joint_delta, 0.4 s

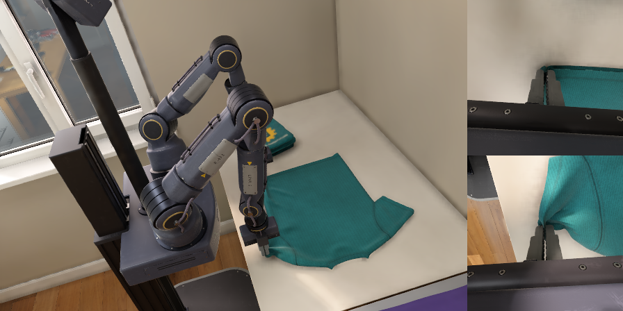R joints -15 55 -20 136 22 -10 71, 283 -185 40, 0 0 -100, 100 0 0, 3. L joints -17 59 -24 120 5 5 88, 368 183 22, 0 0 -100, 100 0 0, 4. Torso joints 594. Base. Camera 227 -988 1048, 4 80 -60, 96 -20 -20

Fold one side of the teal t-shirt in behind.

R462463474516511533497497 L492488495503501511500496 B500500500
